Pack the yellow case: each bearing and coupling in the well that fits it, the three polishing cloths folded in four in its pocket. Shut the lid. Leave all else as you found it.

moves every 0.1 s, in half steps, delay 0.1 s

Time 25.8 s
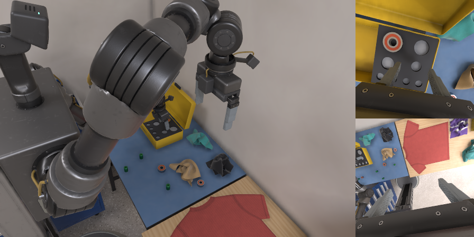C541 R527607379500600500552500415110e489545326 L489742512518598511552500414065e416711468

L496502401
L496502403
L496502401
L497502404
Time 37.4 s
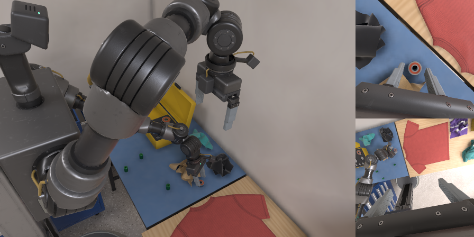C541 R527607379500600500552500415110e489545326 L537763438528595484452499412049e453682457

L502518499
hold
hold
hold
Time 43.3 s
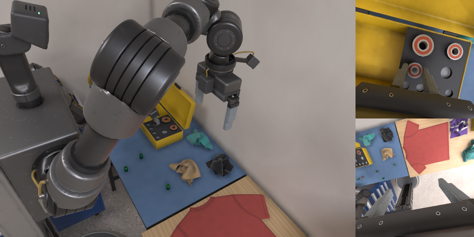C541 R527608379500600500552500415110e489545326 L477750533528595517552500414034e410711477

L499506498
L498506499
L498506499
L500504500
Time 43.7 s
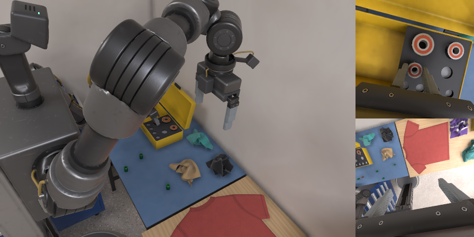C541 R527607379500600500552500415110e489545326 L477751532528595517552500414034e409711477

L500502500
hold
hold
L500500500500500500511
hold
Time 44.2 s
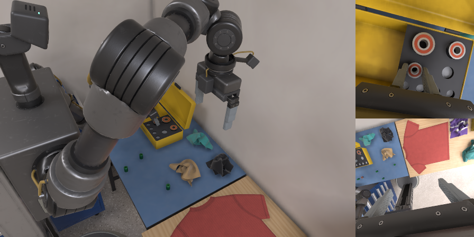C541 R527607379500600500552500415110e489545326 L477751532528595517552500414034e408711477

hold
hold
hold
hold
L499480498
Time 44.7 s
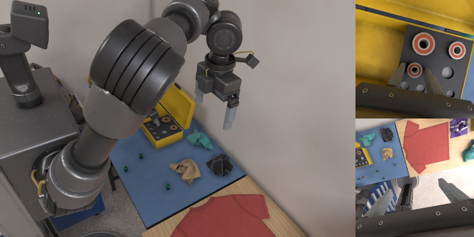C541 R527607379500600500552500415110e489545326 L477752532528595517552500414045e408711477

L497462497
L495450495
L493452496
L495468496
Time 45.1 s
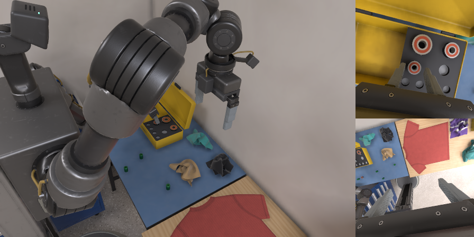C541 R526607379500600500552500415110e489545326 L476745532528595516551500414045e414711473

hold
hold
hold
hold
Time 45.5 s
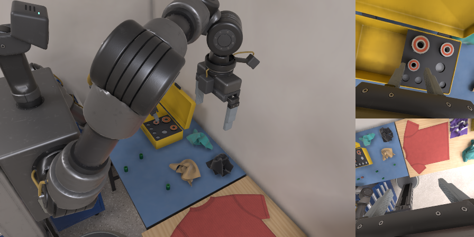C541 R527608378500600500552500415110e489545326 L476741531528595517552500414045e418710470

hold
L494502498
L478508498500496500500
L455518498499490502500e474518474
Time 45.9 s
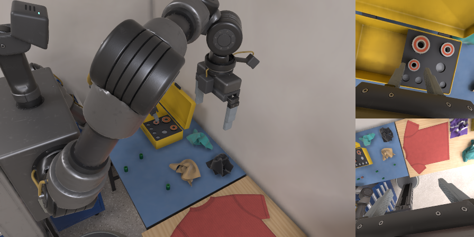C541 R527607379500600500552500415110e489545326 L475742531528595517552500414045e417710470

L431524495497486503500e459530460
L407526491497484503500e446536446
L390524484497482503500e437536437
L381520482499480504500e429534435
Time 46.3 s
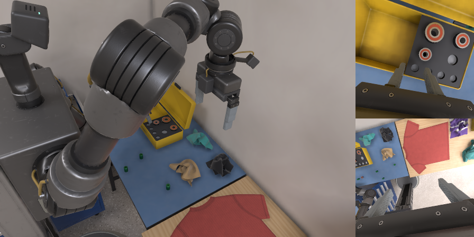C541 R527608379500600500552500415110e489545326 L463746530525595517559499419045e411715462

L382516476499480504500e430528437
L390510476499482502500e435522443
L408504479499486502500e444514454
L434500484499492502500e459508468
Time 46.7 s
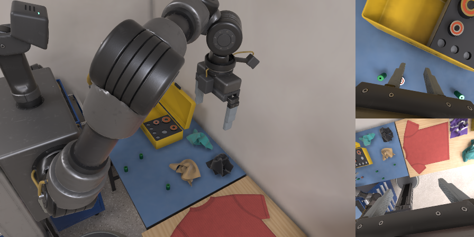C541 R526607379500600500552500415110e489545326 L439749526521596519569499428045e398721449

L465500490499496502500
L487500496
hold
hold
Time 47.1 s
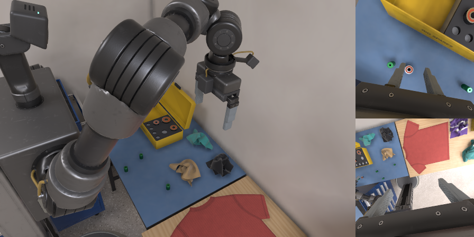C541 R526607379500600500552500415110e489545326 L430749523519596519572500430045e392722445

hold
L490518497497500503500
L481536493494500507500
L475550491492500508500
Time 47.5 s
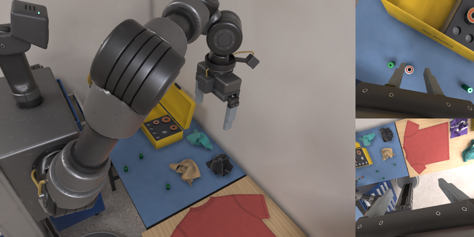C541 R527607378500600500552500415110e489545326 L429751523518597518572500430045e391722445

L477552494492500508500
L485550496
L494544498
L498538499
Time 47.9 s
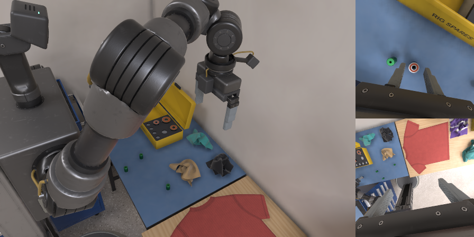C541 R526607379500600500552500415110e489545326 L425761522513598514572500431045e387722445

L500528500
L500516500
hold
hold
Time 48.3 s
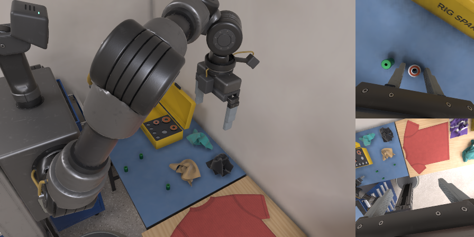C541 R527607379500600500552500415110e489545326 L425767522513598514572500431045e385723445

hold
L500500500500500500496
hold
hold
L500498500500500500496
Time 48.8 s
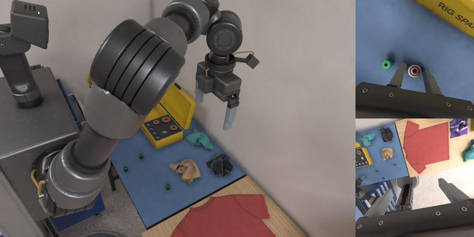C541 R527607379500600500552500415110e489545326 L425767522513598514572500431041e385723445

hold
L501500498500500500496
hold
L498500499500500500496
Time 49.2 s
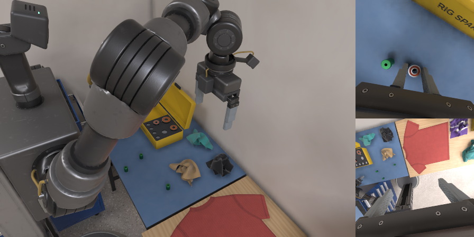C541 R527607379500600500552500415110e489545326 L425767522513598514572500431033e385723445

hold
L500500500500500500496
hold
L500500500
hold
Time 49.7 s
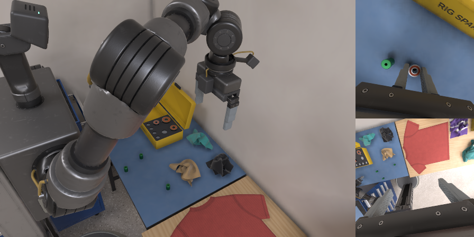C541 R527607379500600500552500415110e489545326 L425767522513598514572500431028e385723445

L500500500500500500496
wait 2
L510476501503500497500
L522452502505500495500
L543440503506504493500
L559440504506508493500
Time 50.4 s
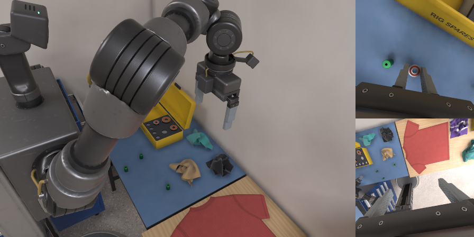C541 R526607379500600500552500415110e489545326 L429759522516597517571500430028e387722445

L572440501506510493500
L574444502506510493500
L577454498504510495500
L580462495503510497500
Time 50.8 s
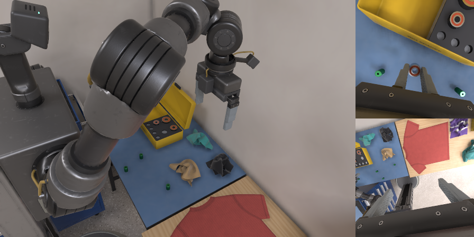C541 R527607379500600500552500415110e489545326 L442749522521596519567500426028e392721448

L584474488500510500500
L587486485497510503500
L587492485496510505500
L588492483496510505500
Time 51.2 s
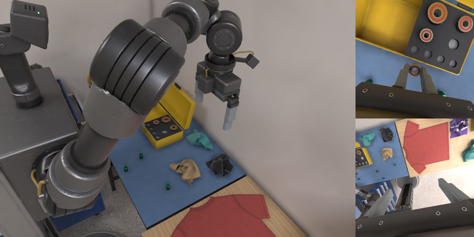C541 R526607379500600500552500415110e489545326 L459745520521596517562501421028e399720456

L586492482495510505500
L588490483495510505500
L586492482495510505500
L580494483496510505500
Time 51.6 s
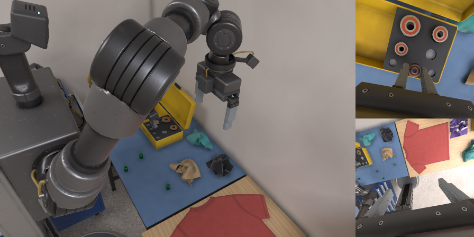C541 R527607379500600500552500415110e489545326 L480743516518598512555500417028e411714466

L561510488497508503500
L543524493498506501500
L523534498
L510532501
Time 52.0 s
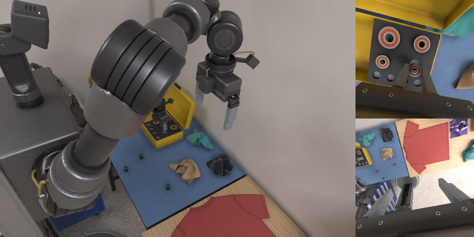C541 R527608379500600500552500415110e489545326 L490747515516598510552500414028e417710469

L500520500
L498508499
hold
hold
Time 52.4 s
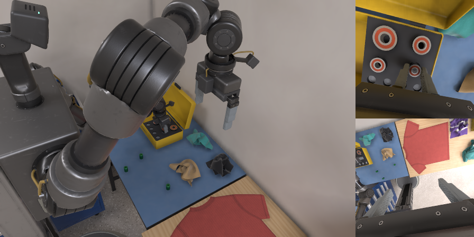C541 R527607379500600500552500415110e489545326 L490750515516598510552500414028e416710469

hold
L500502500
L501506502
L500508500
L500506500
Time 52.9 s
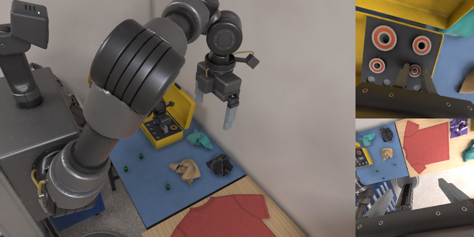C541 R527607379500600500552500415110e489545326 L490751515516598510552500414028e416710470

L500506500
L500506500
hold
hold
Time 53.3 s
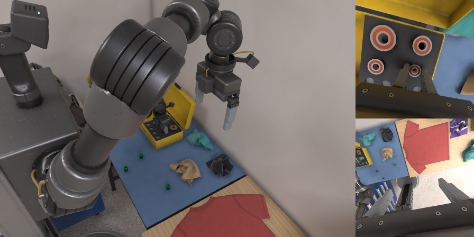C541 R527607379500600500552500415110e489545326 L490752515516598510552500414028e416710470

hold
L500500500500500500511
hold
hold
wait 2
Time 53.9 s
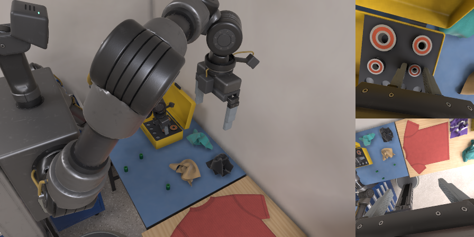C541 R527607379500600500552500415110e489545326 L490752515516598510552500414039e416710470

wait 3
L497472497504500495500
L495450488507500489500
L493452459508504488500
L493472428505508491500
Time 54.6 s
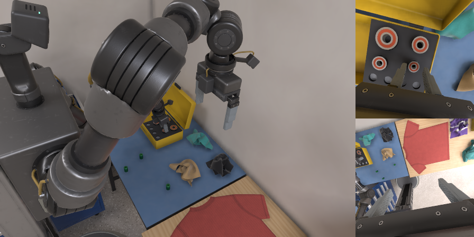C541 R527608379500600500552500415110e489545326 L489746513521597513552500414039e415712468

L496486408502510494500
L499496404501512496500
L497502404501512496500
L497502406501510496500
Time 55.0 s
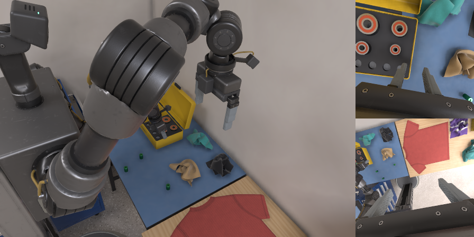C541 R527608378500600500552500415110e489545326 L489743493527596513544500410039e408717456

L497500406501510496500
L497500404501512496500
L499500404501512496500
L500502402501510496500
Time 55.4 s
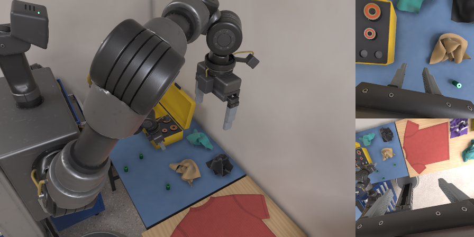C541 R526607379500600500552500415110e489545326 L488743473530595512537500407039e402719451

L504506404501508496500
L509510407501506498500
L517514409500504500500
L523518409
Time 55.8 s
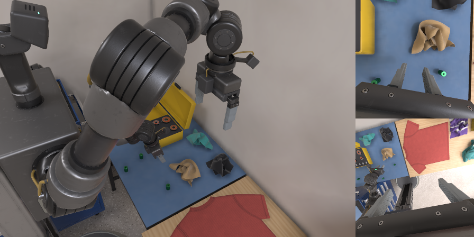C541 R526607379500600500552500415110e489545326 L489745456532594512533501406039e399720452

L527522410
L526524414
L524536421
L521550437
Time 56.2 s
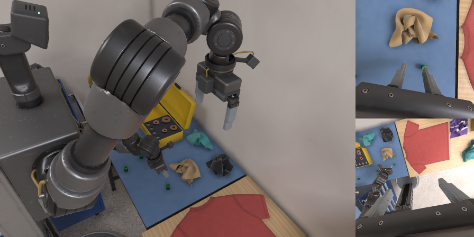C541 R527608379500600500552500415110e489545326 L494749438532594512533501406039e405718454

L516562463
L510562486
L506554500
L503540503
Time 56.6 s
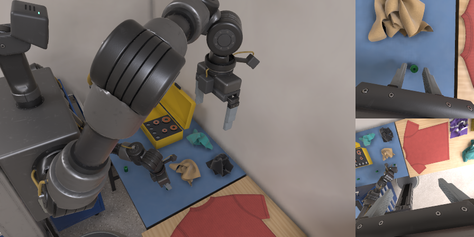C541 R527607378500600500552500415110e489545326 L497761431532594512533501406039e409716456

L499524502
hold
hold
hold
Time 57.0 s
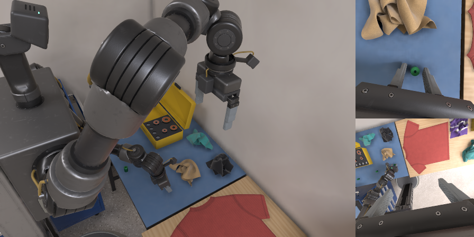C541 R527607379500600500552500415110e489545326 L498765432532594512533500406039e409716457

hold
L502500501500500500497
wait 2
L498500499500500500497
hold
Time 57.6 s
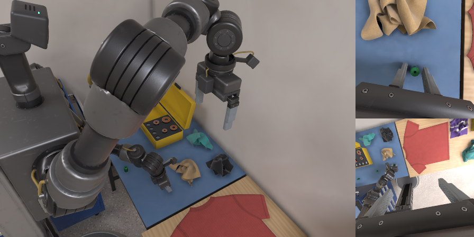C541 R527607379500600500552500415110e489545326 L498766432532594512533500406032e409716457

L499500502500500500497
hold
L500500500500500500497
hold
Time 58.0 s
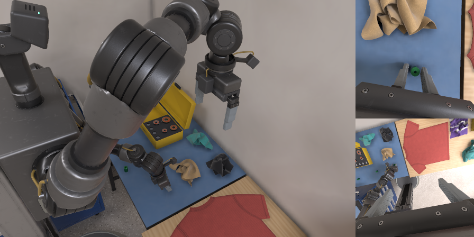C541 R527607379500600500552500415110e489545326 L498766432532594512533500406029e409716457

L500500500500500500497
L500498500
L500498500500500500497
hold
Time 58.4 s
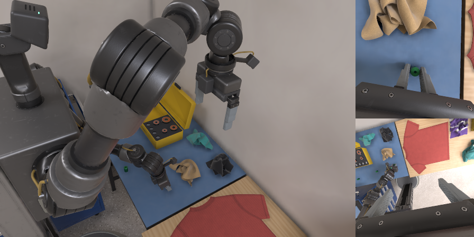C541 R527607379500600500552500415110e489545326 L498765432532594512533500406020e409716457

L500500500500500500497
hold
L500500500500500500497
hold
hold
L500500500500500500497
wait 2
L497476503
L495448509
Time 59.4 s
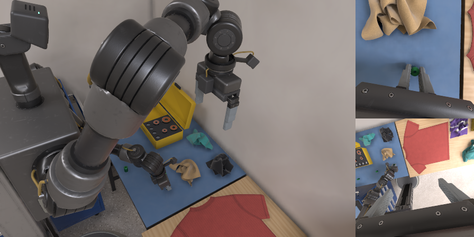C541 R527607379500600500552500415110e489545326 L498765432532594512533501406019e409716457

L492428521
L488428534500498500500
L486444556500494500500
L485464577500488500500
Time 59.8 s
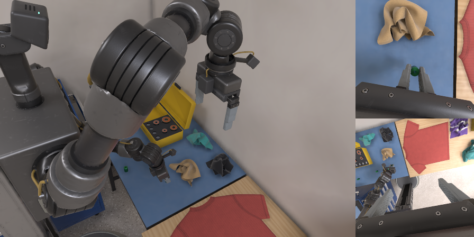C541 R527607378500600500552500415110e489545326 L496751437532594511533500406019e406718454

L484476589500486500500
L483480591500488500500e482506503
L483482591500488500500e485506500
L484484589502488501500e491504504
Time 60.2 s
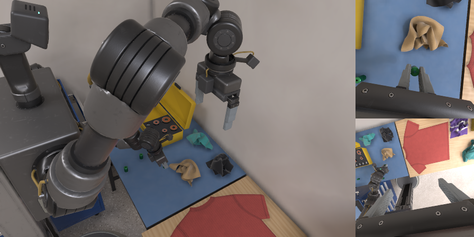C541 R527608379500600500552500415110e489545326 L493746455531594513541499409019e402719455

L484484589502488501500
L484484589502488501500
L483484591500488500500
L481488590500490500500
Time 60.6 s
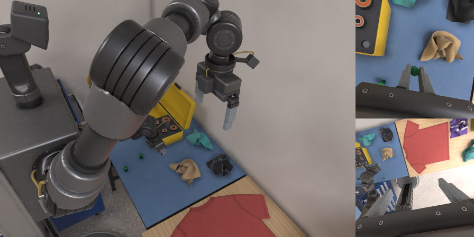C541 R527607378500600500552500415110e489545326 L489743473530594516549500413019e401719455

L480492588
L480496588
L480498586
L480502582
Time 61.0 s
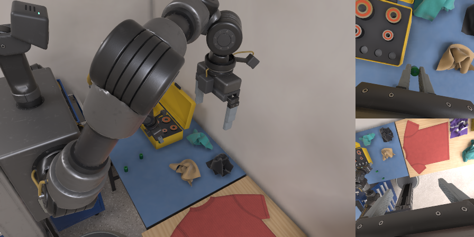C541 R526607379500600500552500415110e489545326 L485742491529594517551499414019e403719456

L483510568
L486522550
L493530527
L495532509
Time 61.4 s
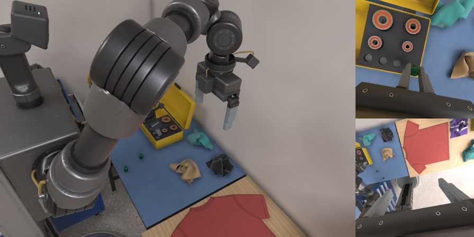C541 R527607379500600500552500415110e489545326 L482744503529594517551499414019e403718457

L500520500
L500508500
hold
hold
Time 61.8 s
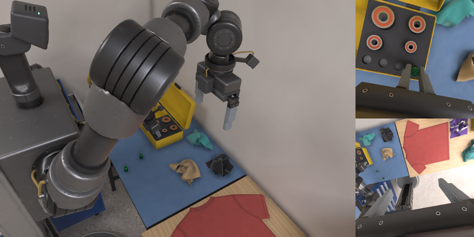C541 R527607379500600500552500415110e489545326 L481748504529594517552500414019e401719458

L500504500
L499508498
L499510498
L500508500
L500508500
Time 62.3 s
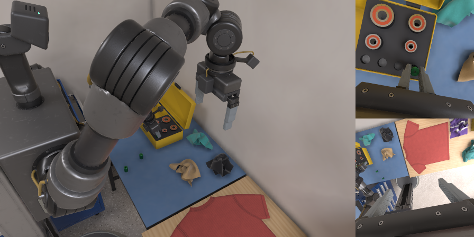C541 R527607379500600500552500415110e489545326 L481750504529594517552500414019e401719458

L500506500
hold
hold
hold
L500500500500500500509
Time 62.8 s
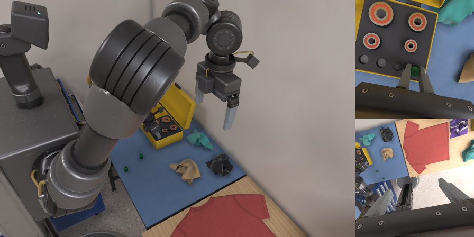C541 R527607379500600500552500415110e489545326 L481751504529594517552500414019e400719459

hold
hold
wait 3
R500496500 L500496500
R500484500e500484500 L500484500e498484501
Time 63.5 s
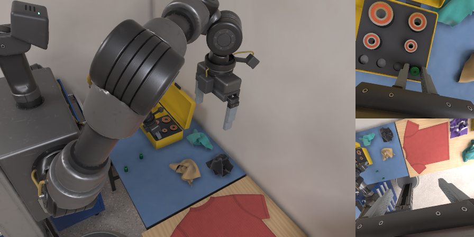C541 R527607379500600500552500415110e489545327 L481751504529594517552500414028e400719459

R500466500e501466498 L500466500e498466501
R498452499e498452499 L500452500e499454502
R498444499e494450507 L498444499e504454499
R498446499e494452507 L498446499e504454499
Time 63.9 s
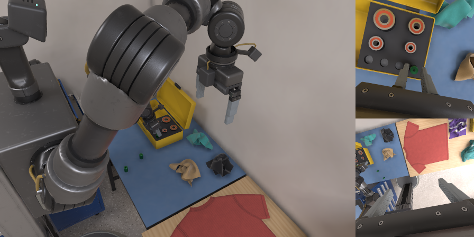C541 R527600379500600500552500415110e488537327 L481744504529594517552500414028e400711459

R500452500e498454501 L500454500e502456501
R500458500e500456500 L500458500e500456500
R502458501e502456499 L500458500e499456502
R500464500e508460494 L500464500e497456503
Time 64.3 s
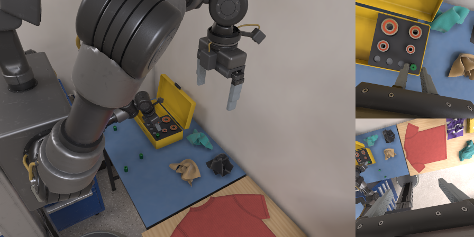C541 R526590379500600500552500415110e488528328 L481734504529594517552500414028e401702458

R500478500e511470491 L500478500e495466505
Le495484503
hold
R500500500
